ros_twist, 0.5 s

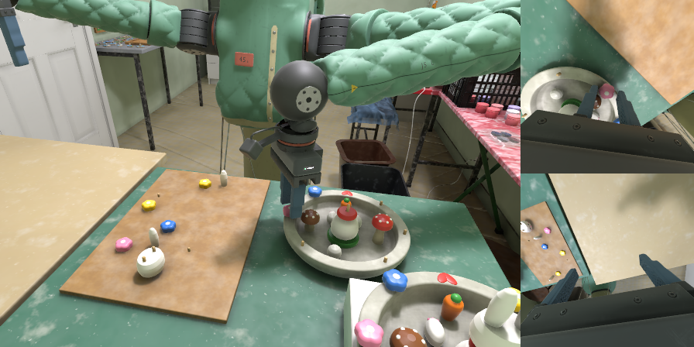R 755 -302 296, 0 0 -100, 0 -100 0, 110. L 708 211 57, 0 0 -100, -85 -53 0, 35. Camera 1185 274 406, -83 -21 -51, -25 97 1

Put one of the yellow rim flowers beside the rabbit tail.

right_twist: {linear: {x: -0.001, y: 0.000, z: 0.000}, angular: {x: 0.00, y: 0.00, z: 0.00}}
right_gripper: {position: 0.110}
left_twist: {linear: {x: -0.064, y: -0.164, z: 0.034}, angular: {x: 0.00, y: 0.00, z: 0.46}}
left_gripper: {position: 0.039}
